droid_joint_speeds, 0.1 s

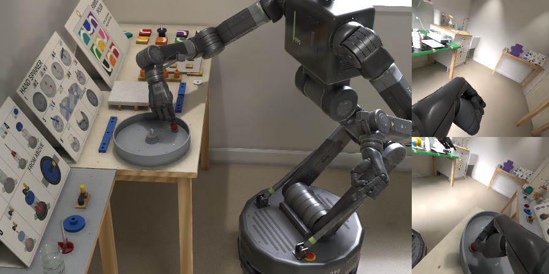R joints 58 17 -41 65 81 -83 -38, 535 -56 67, -25 14 -96, 31 95 6, 0, tips 15 40 125, 17 51 126, 6 44 73, -10 40 65, -21 39 58. L joints -32 33 52 133 10 -72 111, 290 608 164, 80 19 -57, 23 -97 0, 0, tips 21 -44 81, 17 -48 124, 6 -44 74, -10 -41 66, -22 -39 60. Torso joints 281. Base. Camera 1117 1516 1162, -33 -75 -57, -91 41 0

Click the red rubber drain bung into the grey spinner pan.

[0.00, 0.00, 0.00, 0.00, 0.00, 0.00, 0.00, 1.00, 0.000, 0.000, 0.000, 0.000, 0.000, 0.000, 0.000, 0.000, -0.017, 0.000, 0.000, -0.016, 0.000, 0.000, 0.000, 0.00, 0.00, 0.00, 0.00, 0.00, 0.00, 0.00, 1.00, 0.000, 0.000, 0.000, 0.000, 0.000, 0.000, 0.000, 0.000, 0.000, 0.000, 0.000, 0.000, 0.000, 0.000, 0.000, 0.000, 0.000, 0.000, 0.00]
